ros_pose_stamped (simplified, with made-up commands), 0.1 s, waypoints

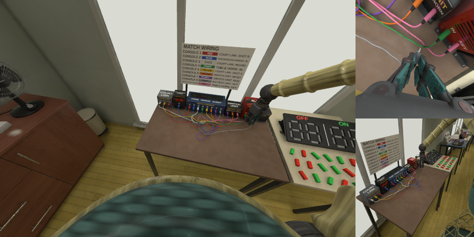R 684 -453 91, -1 1 -100, 35 -94 -1, 10. Base. Camera 129 4 697, 67 4 -74, 6 -100 0
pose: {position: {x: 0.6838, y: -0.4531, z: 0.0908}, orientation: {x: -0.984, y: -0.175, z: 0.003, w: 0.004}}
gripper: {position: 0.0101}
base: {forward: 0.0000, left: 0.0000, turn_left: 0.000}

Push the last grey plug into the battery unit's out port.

pose: {position: {x: 0.6865, y: -0.5127, z: 0.0882}, orientation: {x: -0.998, y: -0.067, z: 0.004, w: 0.000}}
gripper: {position: 0.0001}
base: {forward: 0.0000, left: 0.0000, turn_left: -0.001}
